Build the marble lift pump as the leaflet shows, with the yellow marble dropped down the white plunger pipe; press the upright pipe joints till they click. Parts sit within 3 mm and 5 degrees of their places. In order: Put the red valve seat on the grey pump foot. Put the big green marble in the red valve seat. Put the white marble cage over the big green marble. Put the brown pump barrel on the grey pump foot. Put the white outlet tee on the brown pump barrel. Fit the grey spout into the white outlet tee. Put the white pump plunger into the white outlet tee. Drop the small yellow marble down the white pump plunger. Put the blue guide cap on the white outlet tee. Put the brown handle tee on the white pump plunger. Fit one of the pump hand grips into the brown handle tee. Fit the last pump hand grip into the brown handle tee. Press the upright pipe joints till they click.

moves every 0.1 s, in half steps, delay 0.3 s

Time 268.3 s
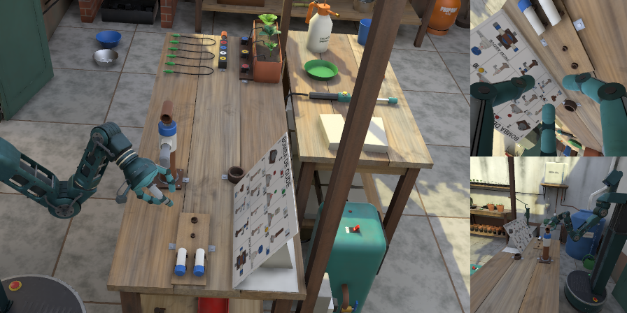C541 R470769506556583504464520591041t500471653i525514652m475514652e395779512

R536570437506528543500
R527564448504524543500
R515554463502518538500
R505540476502512527500
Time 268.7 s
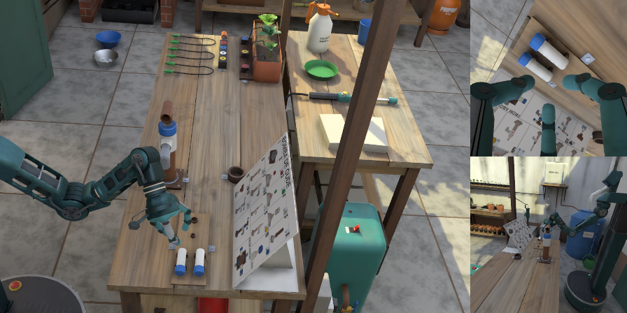C541 R479786488530596500488504599041t500471653i525514652m475514652e406771504

R498526488502506516500
hold
R498502499499500502500
hold
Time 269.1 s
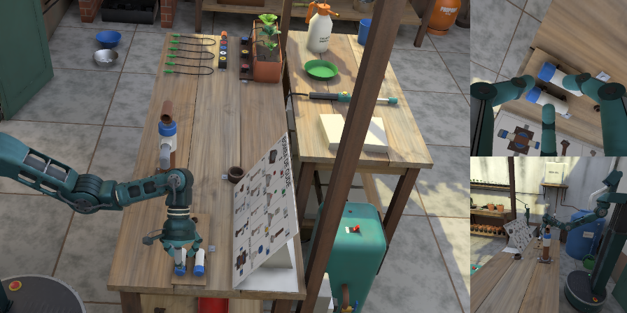C541 R482798479503600500501500600041t500471653i525514652m475514652e416758499

hold
R502516501
R501532503
R501538503
